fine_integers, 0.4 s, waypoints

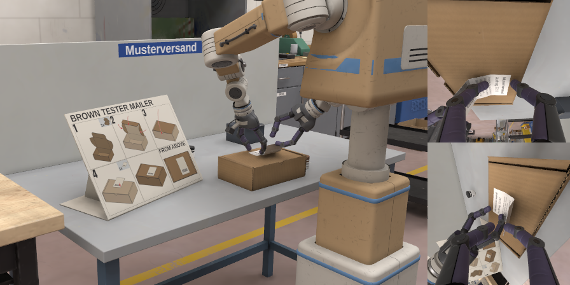R 349 -24 139, 68 28 -68, -70 -2 -71, 15, tips 0 -15 146, 0 17 147. L 417 1 93, 3 -43 -90, 100 3 2, 38, tips 0 29 146, 0 -26 146. Base. Camera -740 1231 548, 72 -65 -25, -67 -75 2
34947,-2419,13897,-17850,15508,-4691,1548,0,-1526,14596,0,1682,14653,41696,137,9290,19452,19926,-4189,3849,0,2934,14600,0,-2574,14567,0,0,0

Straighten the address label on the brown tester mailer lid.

34742,-2465,14026,-17858,15527,-4659,1283,0,-1535,14595,0,1480,14658,41605,289,8529,19469,19880,-3973,3905,0,2843,14634,0,-2733,14775,4,3,2
